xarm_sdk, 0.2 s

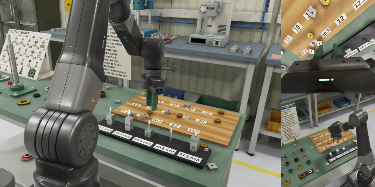R 524 20 79, 0 -1 -100, -58 -81 1, 35. Base. Camera -254 -365 468, 81 45 -37, 50 -87 2
arm.set_servo_cartesian([524.3, 19.8, 78.7, 179.6, 0.0, -35.7])
arm.set_gripper_position(274)
base.move(0.0, 0.0, 0.0)

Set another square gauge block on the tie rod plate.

arm.set_servo_cartesian([540.1, 53.3, 66.0, 180.0, 0.0, -41.4])
